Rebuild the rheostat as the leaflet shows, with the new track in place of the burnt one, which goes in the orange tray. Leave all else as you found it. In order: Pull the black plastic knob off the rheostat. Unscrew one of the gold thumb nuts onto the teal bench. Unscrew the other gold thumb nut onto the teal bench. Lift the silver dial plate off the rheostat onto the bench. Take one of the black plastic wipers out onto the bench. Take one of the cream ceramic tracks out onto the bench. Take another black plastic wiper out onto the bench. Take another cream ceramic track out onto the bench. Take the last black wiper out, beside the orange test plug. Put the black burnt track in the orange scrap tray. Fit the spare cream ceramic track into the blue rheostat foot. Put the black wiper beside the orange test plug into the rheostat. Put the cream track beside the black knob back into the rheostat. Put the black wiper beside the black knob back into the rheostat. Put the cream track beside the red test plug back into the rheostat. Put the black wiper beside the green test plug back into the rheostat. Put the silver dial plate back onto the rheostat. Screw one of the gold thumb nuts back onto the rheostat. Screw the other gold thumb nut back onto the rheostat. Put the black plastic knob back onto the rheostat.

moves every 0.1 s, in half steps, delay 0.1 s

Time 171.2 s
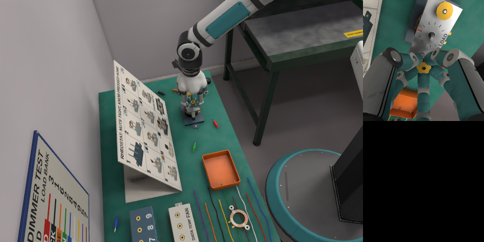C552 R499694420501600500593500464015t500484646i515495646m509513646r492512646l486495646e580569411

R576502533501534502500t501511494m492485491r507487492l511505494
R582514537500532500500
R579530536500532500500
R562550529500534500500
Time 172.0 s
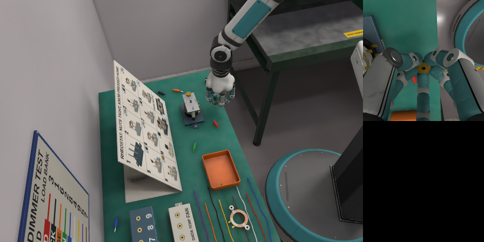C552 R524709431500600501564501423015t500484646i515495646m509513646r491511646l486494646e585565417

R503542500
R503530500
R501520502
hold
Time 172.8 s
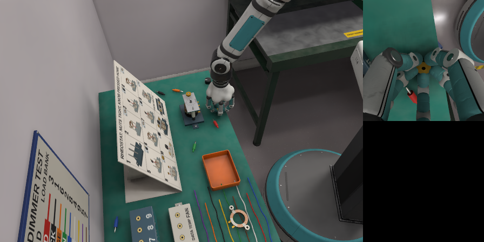C552 R524720431500600501557501418015t500484646i515495646m509513646r491512646l486494646e580572418

Ri501500500m500501500r500501500l499500500
R503502500m501501500r499501500l499500500
Rt500500499l499500500
Rt500499500i501500500m501501500r499501500l498500500
Rt500496500i504498500m503504500r497504500l495499500
Rt500495500i505498500r496504500l494499500
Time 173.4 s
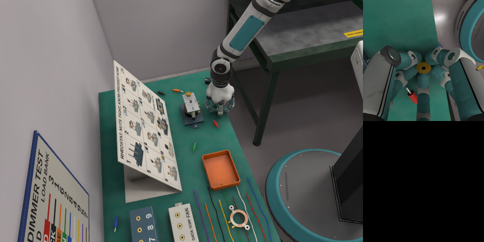C552 R524720431500600501557501418018t500482646i517495646m510514646r490513646l485494646e580572418

Ri505498500m503504500r496504500l494499500
Rt500496500i505499500m503504500r497504500
R503488500m502503501r498503501l497499501
R503468500t500498501i502500501r498503501l497500501
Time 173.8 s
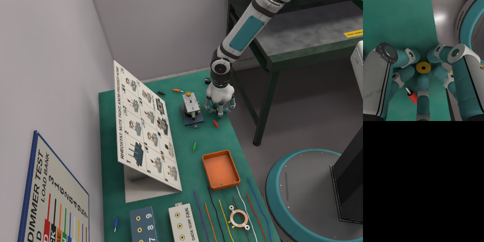C552 R524720431500600501557501418028t500478646i522493646m513518646r487517645l480493646e580572418

R501440502498508501500t500503500i496501499m498497499r502498499l503502499
R500416503498522501500t500507497i490503495m494491495r507492495l510504495
R488406504500530500500t500501500i499500500m499499500r501500500l501500500
R467410507500534500500t500501500i498500500m499499500r501499500l502500500
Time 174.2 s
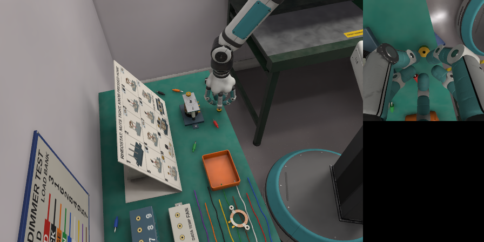C552 R524705432499600501548501412020t500481645i517495644m511514644r490514644l484495644e585564417

R440428512500536500500t500497502i505498503m503504503r497504503l495498503
R420452519499536498500i503499502
R411476521499534498500
R414490521498534501500
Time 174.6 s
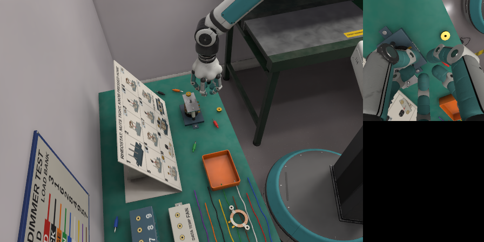C552 R509692435500600501523501403026t500479646i521493646m513517646r488517646l480493646e587562417

R430496516498536501500
R448498512500536500500
R468498508501550502500
R487498503500576503500
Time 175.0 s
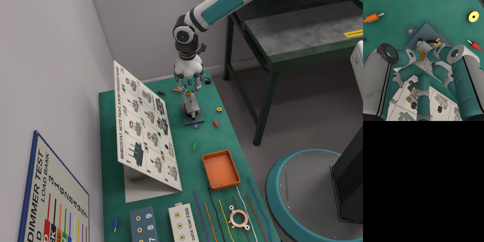C552 R495692438501600500495500400027t500478646i521493647m513517646r488517646l479493646e579573419

R498498501498592501500
R503498500500598500500
R503498500500600500500
R501498502500600500500
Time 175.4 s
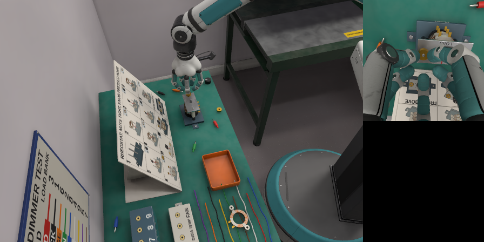C552 R494692438500600500432500427027t500478646i521493647m513517647r488517646l479493646e578574419

R503498503500600500500
R503498500500600500500
R503498500498600501500
R501498502498600501500
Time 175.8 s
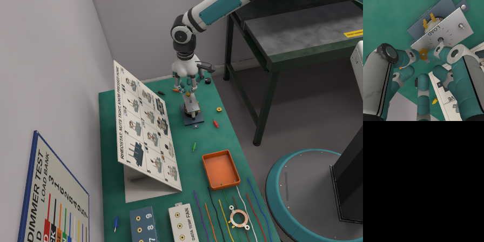C552 R494692438500600500400500494027t500478646i521493647m513517647r488517646l479493646e578574419

R503498503500600500500
R503498500500600500500
R503498500500600500500
R503498500500600500500
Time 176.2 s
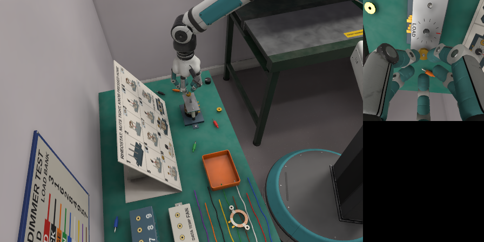C552 R494692438500600500430500572027t500478646i521493647m513517647r488517646l479493646e578574419

R503498500500598500500
R503498500500598500500
R501498502500600500500
R501498502498600501500
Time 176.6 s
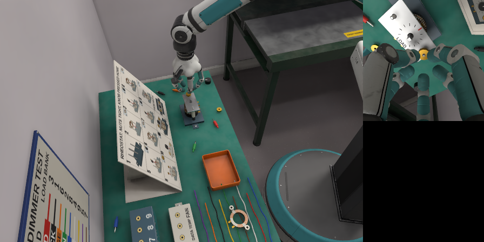C552 R494692438500600500489500599027t500478646i521493647m513517647r488517646l479493646e578574419

R501498502498600501500
R503498500500600500500
R503498500500600500500
R503498500500600500500
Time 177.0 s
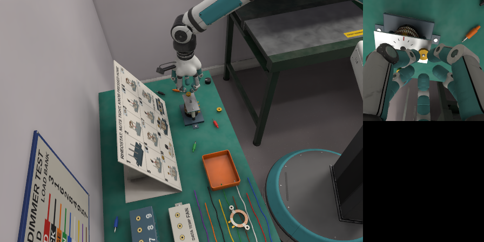C552 R494692438500600500560500580027t500478646i521493647m513517647r488517646l479493646e578574419

R503498503500576500500
R501498502500536500500
hold
R503498500
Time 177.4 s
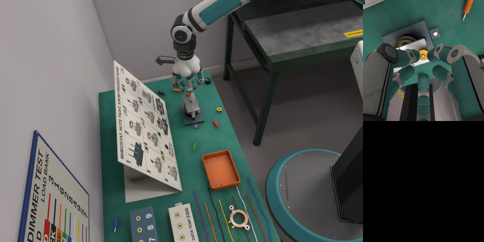C552 R494692438500600500589500546027t500478646i521493647m513517647r488517646l479493646e578574419

hold
R503504500
R503516500
R503524500
R503526500
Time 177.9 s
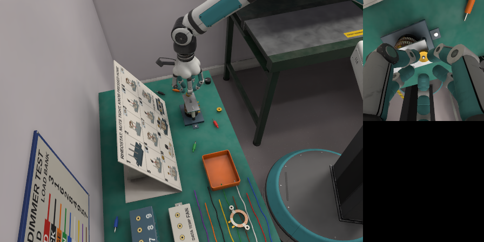C552 R494694438500600500589500546027t500478646i521493647m513517647r488517646l479493646e578575419

R501524502
R501518502
R503510500
hold
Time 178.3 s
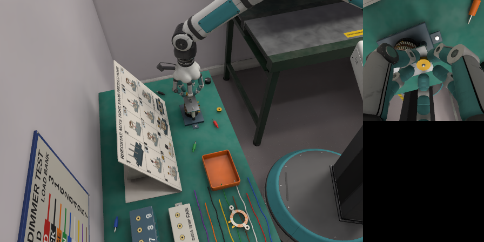C552 R494699438500600500589500546027t500478646i521493647m513517647r488517646l480493646e576578419

R503500500
hold
Rl498500501
R503502500t500503500i497501500m498497500r502498500l502501501
R503506500t500505500i495502500m497496500r502496500l503502501
R503506500m497496500r503496500l504502501
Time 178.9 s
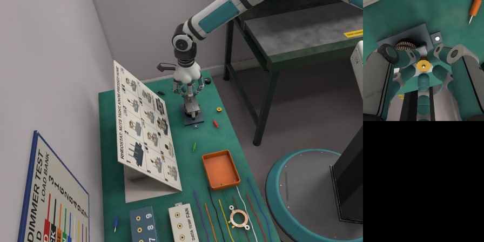C552 R494700438500600500589500546025t500480646i520493647m512517647r488517646l482494646e576579419

R501504502501498502500t500505500i495502500m497496500r503496500l504501501
R501502502501474502500t500505500i495502500m497496500r503496500l498500500
R503500500500434500500t500499500i499500500m500500499r503496500
R503502500502406499500t500503498i494501496m496494496r504496497l507503496
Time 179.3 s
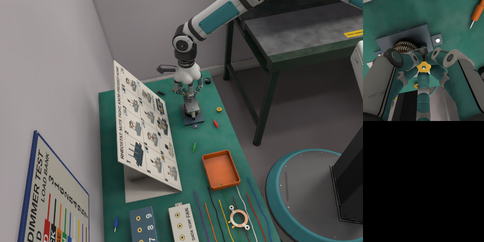C552 R494700438500600500581501558017t500484647i516496648m510514648r490513647l484494647e576579419

R503502500501396502500t500507495i488502493m493490493r507491493l513505494
R503500500500396500500t500512493i483504490m491487491r511489490l517505491
R501498502500396500500t500511494i483503491l515504492
R501498502500396500500r510490492
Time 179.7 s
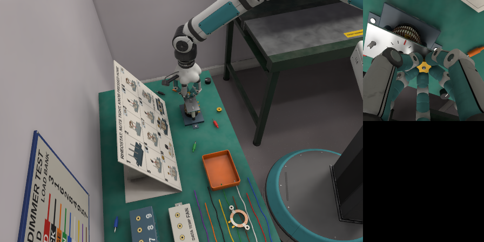C552 R494701438500600500517500598014t500485646i516496647m509513646r490511646l486496646e576579419

R503498500500396500500t500510495i484502491
R503498500500396500500m492488492
R503498500500398500500
R503498500500398500500r511491492l515503492
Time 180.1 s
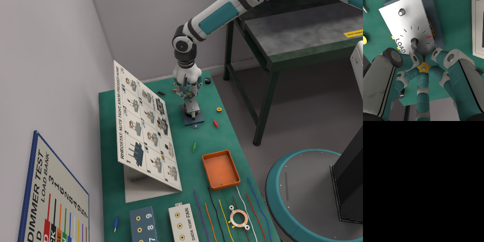C552 R494701438500600500442500582014t500485646i516496647m509512646r490511646l486496646e576579419

R503498500500396500500
R503498500500396500500
R503498500500396500500
R503498500500396500500
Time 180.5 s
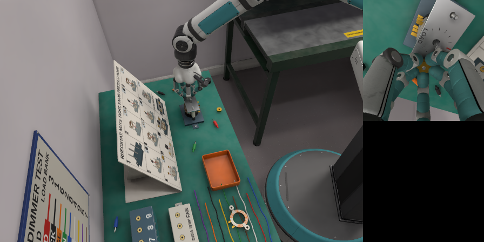C552 R494700438500600500401500517014t500485646i516497646m510512646r491512646l486496646e576579419

R503500500500396500500i483500491r511490491l516502491
R503498500501396502500
R504498499501398502500
R504498499500398500500m491489493r512491492
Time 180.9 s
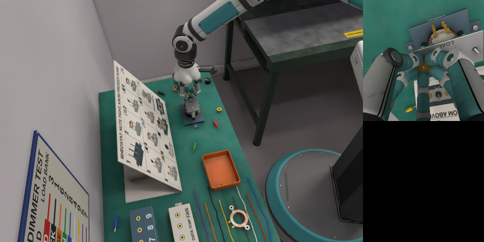C552 R494701438499600500418499442014t500485646i515495646m510512646r491512646l486496646e576579419

R503498500502396499500
R503498500502396499500
R503500500500396500500
R503500500500396500500
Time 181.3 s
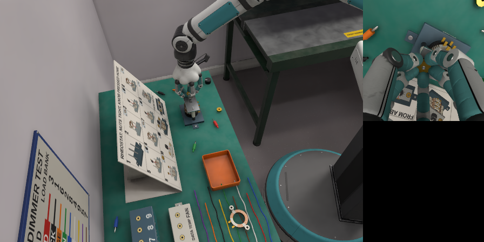C552 R494701438500600500493500400014t500485646i516495647m509512646r491512646l486496646e576579419

R504498502500396500500
R504498502500396500500
R504500502500398500500l517501491
R504500502500398500500
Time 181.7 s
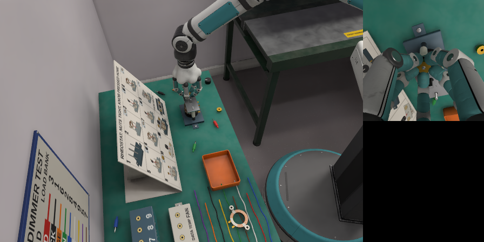C552 R494700438500600500558500418014t500485646i515495647m509512646r491512646l486496646e576579419

R504498502500410500500
R504500502500448500500
hold
hold
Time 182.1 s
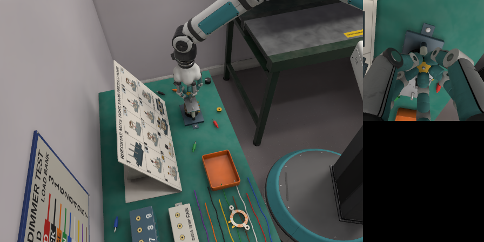C552 R494700438500600500591500458014t500484646i516495647m509512646r491512646l486495646e576579419

R504496502t500509495i485502492m493491494r510492493l515502492
R503492503500508500500t500504498i493501497m497496498r505497497l507501497
R501492502500544500500t500500499i500501500m500501500r500501500l501500500
R501492502500584500500t500499500i501500500l500499500
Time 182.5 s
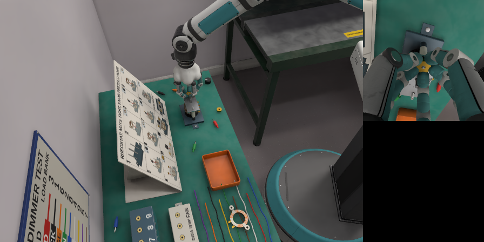C552 R494700438500600500588500453015t500484647i516495647m510512647r491512646l485496647e576579419

R503494503501602502500m500501500r499500500l500499500
R503496503501604502500t500499500i501499499r499500500l500499499
R503498500498602501500t500498500i502499500m501501500r499501500l499499499
R501498502498602501500t500497500i503499500m501502499r498502499l498499499
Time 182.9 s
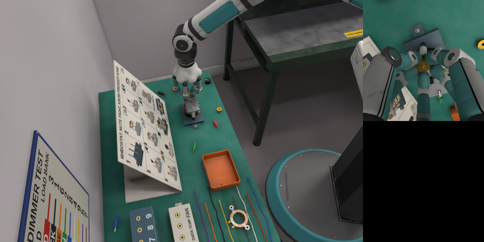C552 R494699438500600500532501405019t500482647i517494647m511514647r490514647l483495647e576578419

R501498502500602500500t500498500l498499499
R503498500500602500500
R503498500500602500500l498500500
R501498502498604501500m501501501r500501501
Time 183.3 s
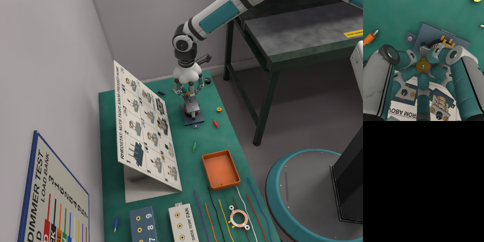C552 R494700438500600500456500410023t500480647i520494647m511515646r488516646l482494646e576578419

R501498502498604501500
R503498500500602500500
R503498500500602500500
R503498500498602501500
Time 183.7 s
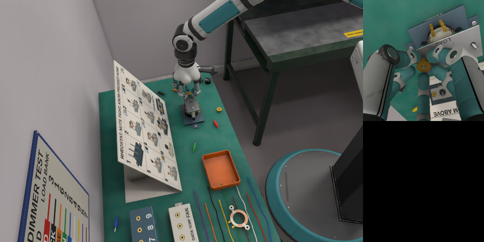C552 R494699438500600501406500467024t500480647i520494647m512516647r488517647l480494646e576578419

R501498502498602501500
R501498502500604500500
R503500500499604498500
R503498500498602501500
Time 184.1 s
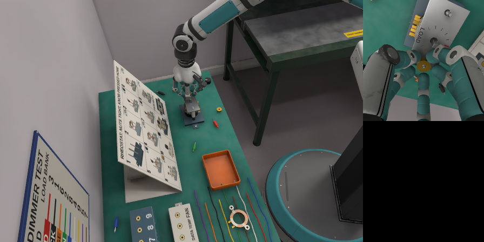C552 R494700438500600501410500544024t500480647i519494647m512516647r488516647l480494646e576578419

R501498502498602501500
R501498502500602500500
R503498500500602500500
R503498500500602500500
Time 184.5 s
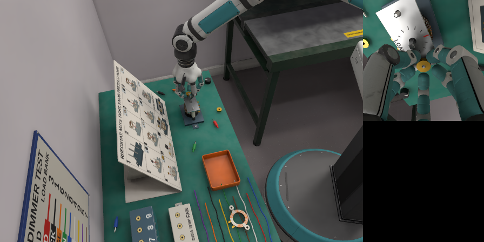C552 R494700438500600500466500594024t500480647i519494647m512516647r488516647l480494646e576579419

R503496500500604500500
R501498502500604500500
R501498502498602501500
R503498500498602501500
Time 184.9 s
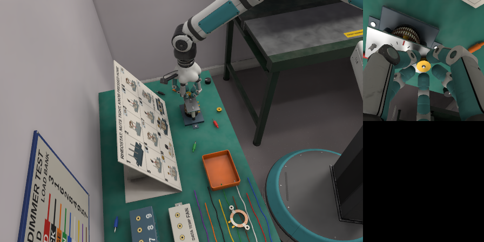C552 R494700438500600500551500586024t500480647i519494647m512516647r488516647l480494646e576579419

R503498500500602500500
R503498500500602500500
R503498500500602500500
R503498500500596500500l499498501
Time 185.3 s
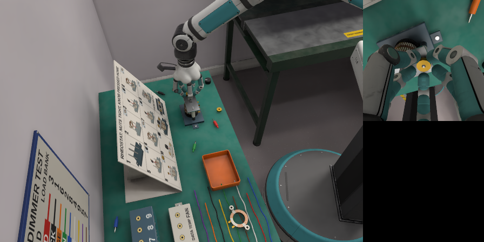C552 R494699438500600500594500534024t500480647i519494647m512516647r488516647l481495646e576579419

R501498502500560500500
hold
hold
hold
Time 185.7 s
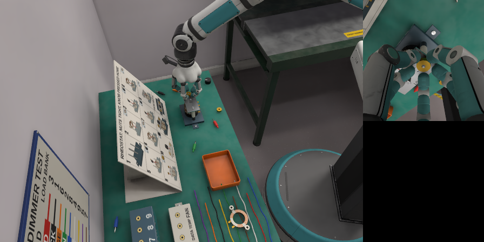C552 R494699438500600500600500499024t500480647i519494647m512516647r488516647l480493647e576579419

R503502500t500504500i497501500m497497500r502497500l504502500
R503504500t500505500i495502500m496496500r503496500l505502500
R503504500t500505500m496495500r503496500l505502500
R501500502501492502500t500501500i495502500m496495500r503495500l506502500
R503500500500456500500t500501499i498500499m499498499r501499499l502501499
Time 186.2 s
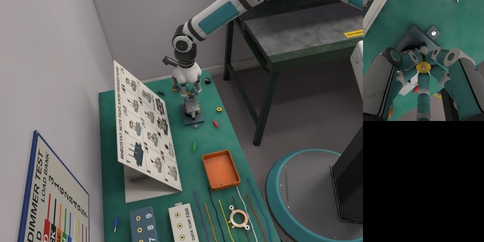C552 R494700438500600500600500499018t500483647i517495647m510514648r490514647l483495647e576579419

R503500500500418500500t500505497i493502496m496493495r504494496l508502495
R501500502500400500500t500510495i487503492m493489492r508491493l512504492
R501498502500396500500t500512494i483504490m491486490r510488491l516505490
R503498500500396500500i484503491
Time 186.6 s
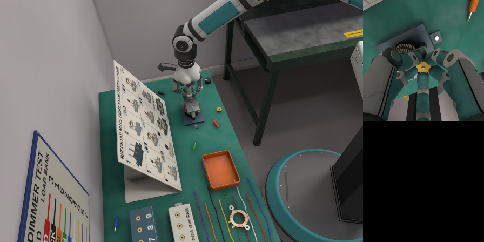C552 R494700438500600500587500549015t500484647i516496647m509513647r490512647l485495647e576579419

R503498500501398502500i484502491
R503498500500398500500
R503498500500396500500
R503498500500396500500
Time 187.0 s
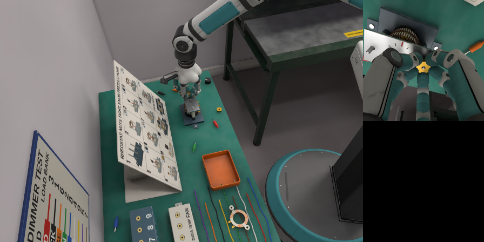C552 R494700438500600500528500596014t500484646i516496646m509512647r491511646l485496646e576579419

R503498500500398500500i484501491r510490492
R503498500500398500500
R503498500500398500500
R503498500500398500500
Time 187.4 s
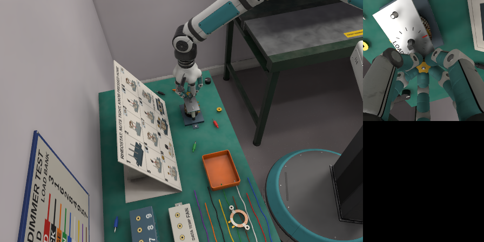C552 R494700438500600500452500588014t500484646i515496646m509512647r491512646l485496646e576579419

R503498500500396500500
R503498500500396500500
R503498500502398499500
R503498500502398499500i484501491r511490491l515503491
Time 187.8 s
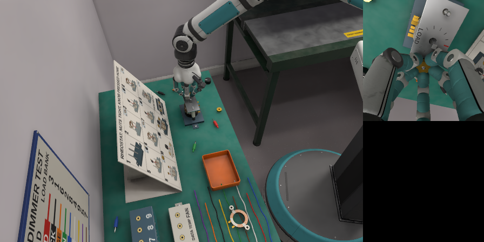C552 R494700438499600500404500528014t500485646i515496646m509512647r491512646l485496646e576579419

R504498499500398500500
R504498499500398500500
R503498500500396500500
R504498502500396500500
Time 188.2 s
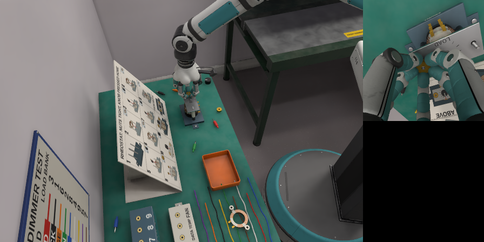C552 R494700438500600500412500453014t500485646i515496646m509512647r491512646l485496646e576579419

R504498502500398500500
R504498502500398500500t500511494i484500492r511490492l515502492
R504498502501398502500
R504498502501398502500
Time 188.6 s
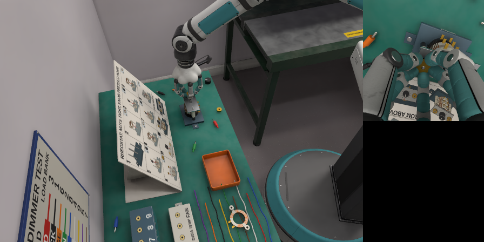C552 R494700438500600500471500404014t500484646i515496646m509512647r491512646l485496646e576579419

R504498502500396500500
R504498502500396500500
R503498503500398500500
R501498502500398500500
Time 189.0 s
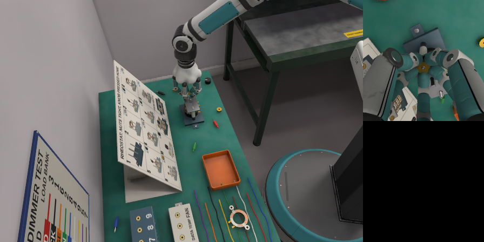C552 R494700438500600500547500412014t500484646i515495646m509512646r491512646l485496646e576579419

R501498502500404500500
R501498502501440502500i484501491m490488492l516501491
hold
hold
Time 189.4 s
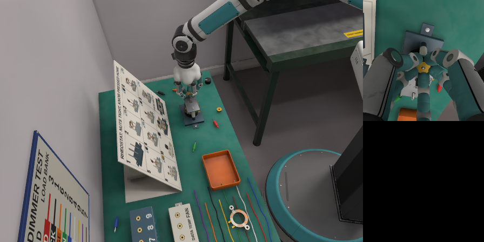C552 R494700438500600500590500457014t500484646i515495646m509512646r492512646l485495646e576579419

hold
R501496502t500506497i491500496m495494496r505495496l508501496
R501492502500508500500t500499500i499500500m500499500r500499500l500501500
R501492502500544500500i501500500m500501500r500501500l499500500
R501494502498582501500m500501500r500501500
